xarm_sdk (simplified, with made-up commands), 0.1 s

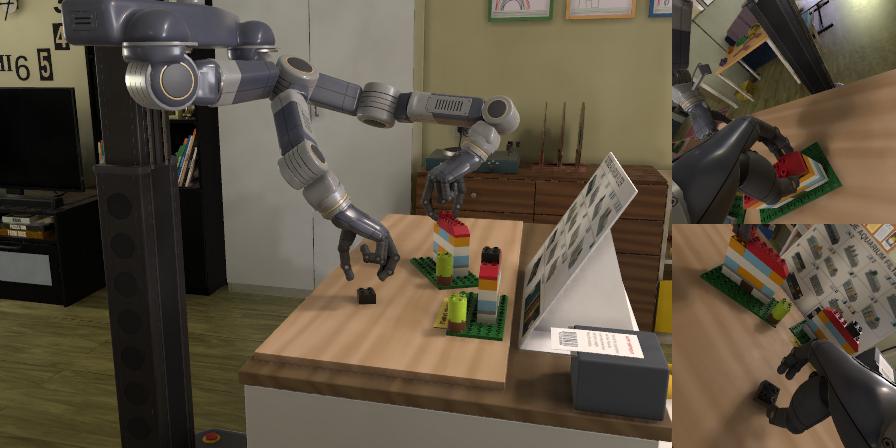R 438 -141 70, 0 0 -100, 92 38 0, 43, tips 15 17 124, 23 75 125, 6 75 125, -10 40 66, -22 39 59. L 545 122 130, -1 -1 -100, 88 47 -1, 27, tips 15 -25 125, 24 -66 126, 7 -67 125, -11 -43 56, -22 -42 51. Base. Camera 716 -1287 456, -27 93 -24, 96 28 -1
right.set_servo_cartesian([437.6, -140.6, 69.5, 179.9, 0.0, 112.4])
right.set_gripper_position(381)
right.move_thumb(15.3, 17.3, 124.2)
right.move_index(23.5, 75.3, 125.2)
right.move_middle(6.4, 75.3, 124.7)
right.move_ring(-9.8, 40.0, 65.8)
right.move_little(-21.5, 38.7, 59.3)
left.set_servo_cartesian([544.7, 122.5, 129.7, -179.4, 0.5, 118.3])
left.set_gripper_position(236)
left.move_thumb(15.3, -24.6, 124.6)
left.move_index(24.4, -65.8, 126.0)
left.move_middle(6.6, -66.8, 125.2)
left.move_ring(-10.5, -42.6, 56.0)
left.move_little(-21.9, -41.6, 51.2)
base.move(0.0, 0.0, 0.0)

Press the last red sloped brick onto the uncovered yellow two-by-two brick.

right.set_servo_cartesian([437.4, -140.6, 69.6, 179.9, 0.0, 112.4])
right.move_thumb(15.5, 16.6, 124.1)
right.move_index(23.5, 75.2, 125.1)
right.move_middle(6.4, 75.4, 124.7)
right.move_ring(-9.9, 40.0, 65.8)
right.move_little(-21.3, 38.6, 59.3)
left.set_servo_cartesian([544.3, 122.1, 122.9, -179.5, 0.5, 118.2])
left.set_gripper_position(106)
left.move_thumb(19.3, -40.6, 120.6)
left.move_index(22.4, -55.8, 123.0)
left.move_middle(6.2, -61.5, 123.4)
left.move_ring(-10.8, -42.9, 55.6)
left.move_little(-21.3, -41.1, 51.6)
base.move(0.0, -0.1, 0.0)
